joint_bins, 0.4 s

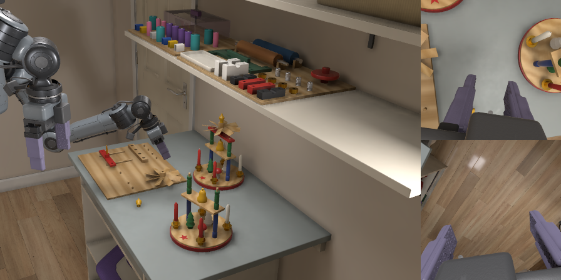R joints 141 -7 133 76 73 57 -147, 540 -374 582, 0 0 -100, 0 -100 0, 94. L joints 12 9 7 106 9 -95 11, 548 381 238, 38 16 -91, 45 -89 3, 38. Torso joints 688. Base. Camera 1068 -1207 1043, -19 89 -41, 97 23 4

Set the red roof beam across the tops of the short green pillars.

128 128 128 128 128 128 128 255 97 146 132 149 152 124 166 103 128 128 128 128
